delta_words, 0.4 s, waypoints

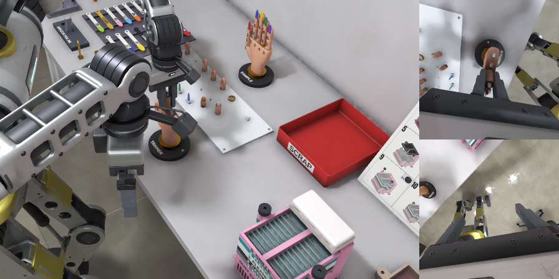R -88 601 487, 0 100 0, 10 0 -99, 110. L -57 813 900, 0 100 0, -84 0 -54, 16. Base. Camera 1758, 4 72 69, 100 -6 0

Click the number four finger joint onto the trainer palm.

R right 0 L up 2 tipaway 0 open 16 B500500500
